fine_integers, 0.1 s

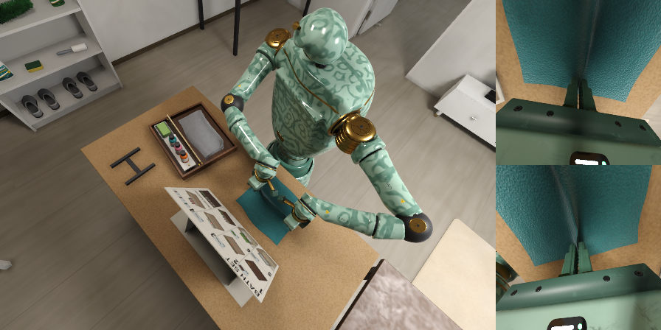R 365 170 823, 0 1 -100, 98 19 0, 4. L 321 361 822, 2 0 -100, -98 -21 -2, 5. Base. Camera 663 434 1745, -29 -36 -88, -88 47 10
36451,17025,82317,-19925,-24217,-63,418,32142,36065,82218,-24322,19671,-177,527,0,0,0

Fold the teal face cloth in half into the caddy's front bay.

36388,17039,84871,-19918,-24243,-59,0,32090,35987,84769,-24366,19705,-249,0,-1,-1,2
